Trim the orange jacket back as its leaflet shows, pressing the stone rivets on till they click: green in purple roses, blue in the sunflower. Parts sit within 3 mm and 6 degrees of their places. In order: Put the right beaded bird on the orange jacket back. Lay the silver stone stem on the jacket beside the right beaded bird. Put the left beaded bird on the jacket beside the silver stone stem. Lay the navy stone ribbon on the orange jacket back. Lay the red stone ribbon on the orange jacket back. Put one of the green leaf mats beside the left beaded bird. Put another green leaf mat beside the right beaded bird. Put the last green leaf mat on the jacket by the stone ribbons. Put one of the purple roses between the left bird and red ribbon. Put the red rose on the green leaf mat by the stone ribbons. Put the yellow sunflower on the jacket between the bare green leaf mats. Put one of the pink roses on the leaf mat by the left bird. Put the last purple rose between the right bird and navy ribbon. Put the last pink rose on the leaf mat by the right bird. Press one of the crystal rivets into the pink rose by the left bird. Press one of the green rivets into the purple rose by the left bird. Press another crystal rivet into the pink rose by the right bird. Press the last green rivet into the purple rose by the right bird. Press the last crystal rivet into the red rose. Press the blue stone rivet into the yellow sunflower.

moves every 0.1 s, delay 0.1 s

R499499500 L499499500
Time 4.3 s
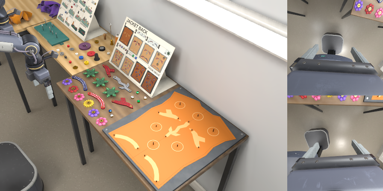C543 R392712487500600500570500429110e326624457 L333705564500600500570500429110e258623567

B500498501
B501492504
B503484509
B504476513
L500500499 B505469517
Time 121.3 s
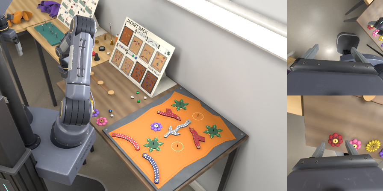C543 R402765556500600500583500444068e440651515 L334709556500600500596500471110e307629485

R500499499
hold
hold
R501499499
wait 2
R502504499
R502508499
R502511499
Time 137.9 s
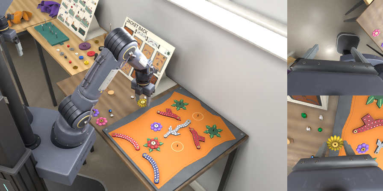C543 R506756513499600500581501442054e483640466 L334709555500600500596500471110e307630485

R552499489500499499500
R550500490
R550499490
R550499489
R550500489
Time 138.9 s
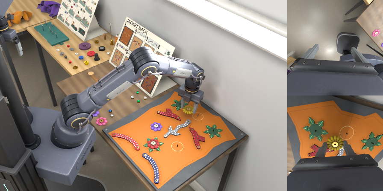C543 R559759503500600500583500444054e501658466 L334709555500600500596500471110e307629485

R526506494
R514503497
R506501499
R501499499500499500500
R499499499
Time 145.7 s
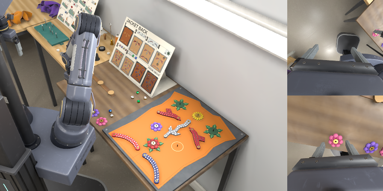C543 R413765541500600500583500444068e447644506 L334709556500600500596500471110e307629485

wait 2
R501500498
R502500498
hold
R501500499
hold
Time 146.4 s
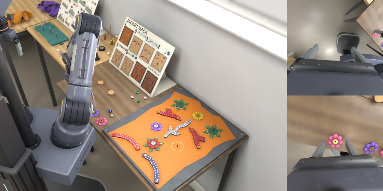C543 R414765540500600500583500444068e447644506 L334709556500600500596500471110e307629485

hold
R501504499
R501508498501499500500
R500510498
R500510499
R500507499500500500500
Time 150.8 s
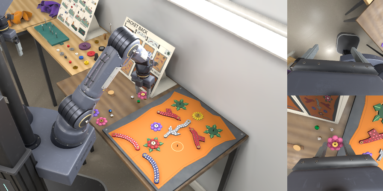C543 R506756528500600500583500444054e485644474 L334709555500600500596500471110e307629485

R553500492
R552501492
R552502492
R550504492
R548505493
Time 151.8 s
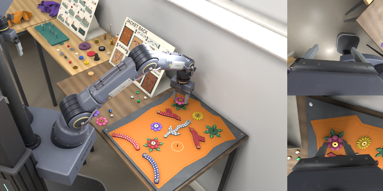C543 R549760522500600500583500444054e501661475 L334709555500600500596500471110e307630485

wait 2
R499499500
hold
R498499500
hold
R498498500
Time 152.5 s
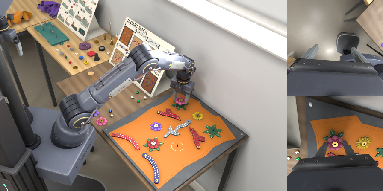C543 R549760522500600500583500444054e501661475 L334709555500600500596500471110e307630485

hold
hold
hold
R500503499
R500507499
R500507499
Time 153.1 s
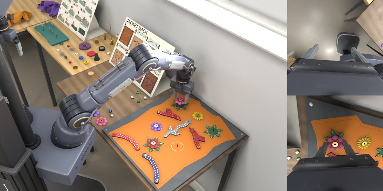C543 R549761522500600500583500444054e501662475 L334709555500600500596500471110e307630485

R499506499
R499506500
R499507500
R499507499
R499505499
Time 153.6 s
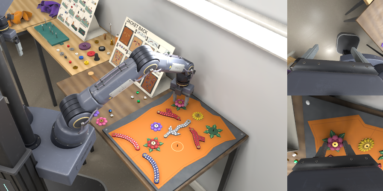C543 R549765522500600500583500444054e502663476 L334709555500600500596500471110e307630485

R500502500
hold
hold
R500501500501500500514
hold
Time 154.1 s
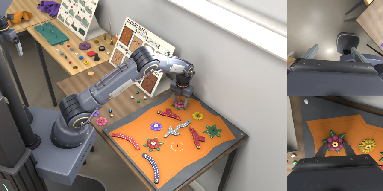C543 R549766522500600500583500444054e502664476 L334709555500600500596500471110e307629485

hold
hold
hold
R499498499
hold
hold
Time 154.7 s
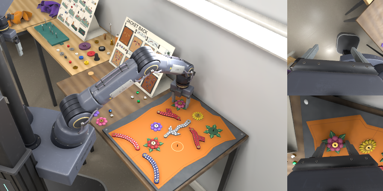C543 R549766522500600501583501444068e502664476 L334709555500600500596500471110e307630485

hold
R499495499
R499490499
R495484499
R488480499
R474481497
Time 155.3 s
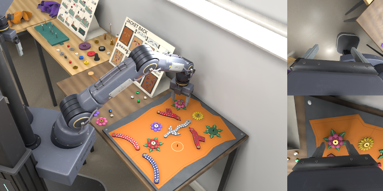C543 R547760522500600501583501444068e500660474 L335709555500600500596500471110e307630485

R461484495499500500496
R451490494
R448496494
R446498494
R446499494e483482490
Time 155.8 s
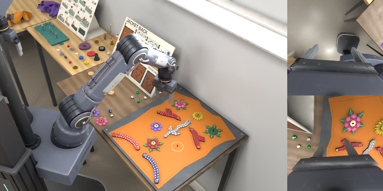C543 R521756519500600500583500444064e488646470 L334709555500600500596500471110e307630485

R446499494
R446499494
R447499494
R446500494
R446500494
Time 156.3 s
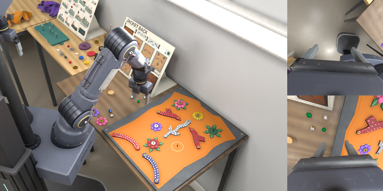C543 R494756516500600500583500444064e481639467 L334709555500600500596500471110e307629485

R447499494
R446499494
R446501494
R446503494
R446506494
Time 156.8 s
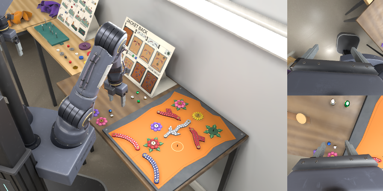C543 R462757513501600500583500444064e472634469 L334709555500600500596500471110e307629485

R447511494
R452514494
R460513495
R472511496e487504525
R484508497e492504517
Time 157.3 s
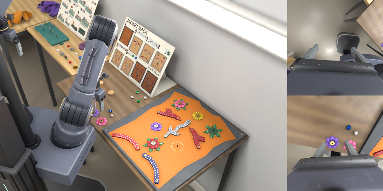C543 R440763511501600500583499445064e465635482 L334709556500600500596500471110e307629485

R493505499e496502509
Re499501503
hold
R500499499
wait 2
R500500499
R500502499
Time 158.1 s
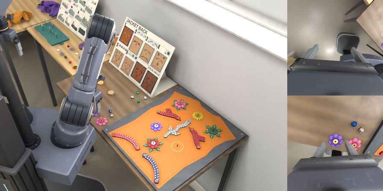C543 R437765510500600500583500444064e462636487 L334709556500600500596500471110e307629485

R501506498
R501509498
R501510499
R501510499
R500507499
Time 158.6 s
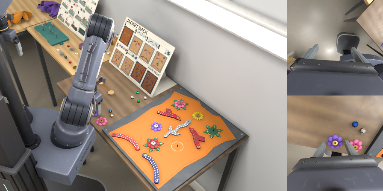C543 R437769510500600500583500444064e460638493 L334709556500600500596500471110e307629485

R500503499
hold
hold
R500500499501500500460
R500500499501500500460
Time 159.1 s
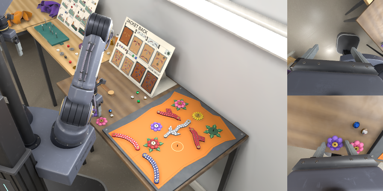C543 R437770510500600500583500444064e459638494 L334709555500600500596500471110e307629485

R500499499500500500460
hold
R500500499500501500490
R500500499500501500490
R500499499500500500490
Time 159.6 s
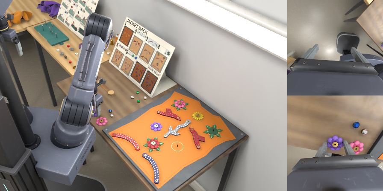C543 R437770510500600500583500444054e459638494 L334709555500600500596500471110e307629485

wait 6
R500500499
hold
R501500498
hold
R500500499
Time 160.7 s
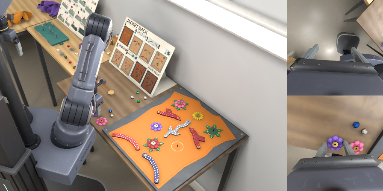C543 R438770510500600500583500444054e459638493 L334709556500600500596500471110e307629485

hold
R500499500
R500494499
R501487498
R504479497
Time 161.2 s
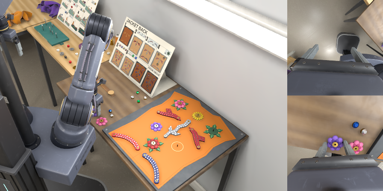C543 R438769510500600500583500444054e461637490 L334709556500600500596500471110e307629485

R509475494
R520476488
R531479482
R539487478
R543495475
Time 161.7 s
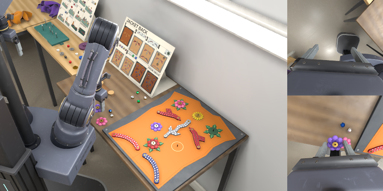C543 R448757504500600501583501444054e468631465 L334709555500600500596500471110e307629485

R543499475
R544500475
R544499475
R545499475
R545500475
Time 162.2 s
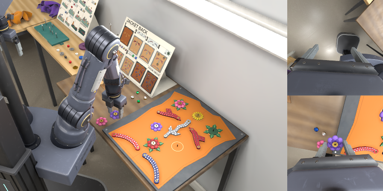C543 R472756491499600501583501444054e467630451 L334709555500600500596500471110e307629485

R544500475
R545499475
R544499475
R545500475
R544500476
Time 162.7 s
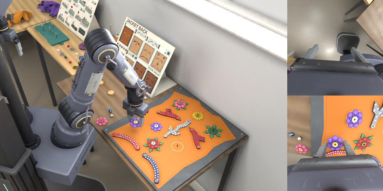C543 R494756479499600501583501444054e468630449 L334709555500600500596500471110e307629485

R543500476
R543500475
R543502475
R544504475
R543506476
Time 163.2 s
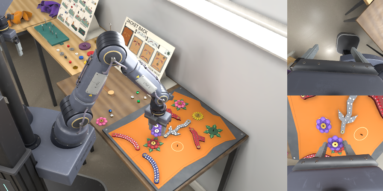C543 R519757465499600501583501444054e476634451 L334709555500600500596500471110e307629485

R539507478
R532507481
R523506486500500499500
R513504492
R505501497
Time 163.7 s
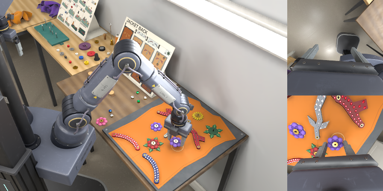C543 R539761454500600501583500444054e488643452 L335709555500600500596500471110e307629485

hold
hold
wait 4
R498499500
hold
hold
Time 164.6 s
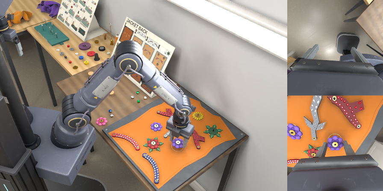C543 R540761454500600500583500444054e488643452 L334709555500600500596500471110e307629485

hold
R500503500
R500506500500499500500e505504497
R500507500
R499506499
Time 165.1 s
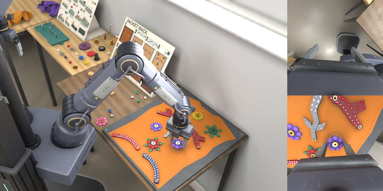C543 R540763454500600500583500445054e489644452 L334709555500600500596500471110e307629485

R499507500
R499507500
R499507499
R499505499
hold
